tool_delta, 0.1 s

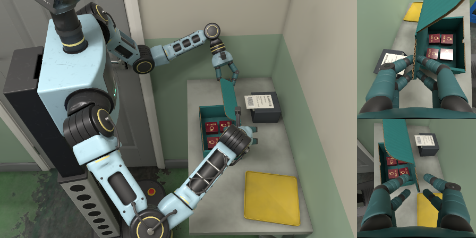R 168 823 604, 24 73 63, 97 -17 -17, 27, tips 19 -21 131, 19 22 132, -19 21 131, -19 -21 131. L 169 880 904, 32 68 -66, -95 23 -22, 0, tips 19 6 130, 19 -8 130, -19 -8 130, -19 5 130. Base. Camera 1051, -4 77 64, 100 5 0

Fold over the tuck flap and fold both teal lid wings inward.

R497501505498501497499i500500500m500500500r500499500 L500500500500500500500t500485492i500521488m500523487r500480488 B500500500
